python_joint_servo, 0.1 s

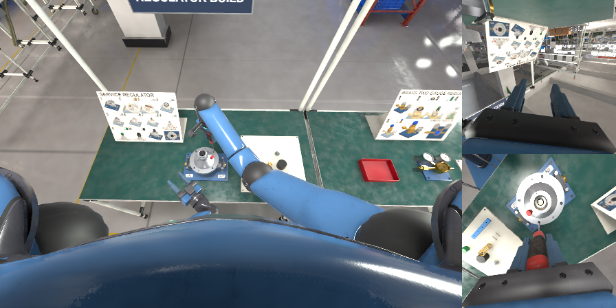R joints -35 35 68 0 -103 66, 535 102 234, 0 0 -100, 51 86 0, 30. L joints -46 -20 83 -89 -96 105, 346 258 176, 65 76 3, -75 63 22, 49. Torso joints 845. Base. Camera 93 1 942, 45 1 -89, 2 -100 0
right.servo_j([-0.611, 0.608, 1.181, -0.003, -1.792, 1.144])
right.gripper.move(0.030)
left.servo_j([-0.810, -0.346, 1.441, -1.550, -1.681, 1.827])
left.gripper.move(0.049)
torso.move(0.845)
base.move(0.000, 0.000, 0.000)

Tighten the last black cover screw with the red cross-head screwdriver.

right.servo_j([-0.607, 0.606, 1.177, -0.001, -1.787, 1.621])
right.gripper.move(0.001)
left.servo_j([-0.807, -0.345, 1.441, -1.551, -1.678, 1.826])
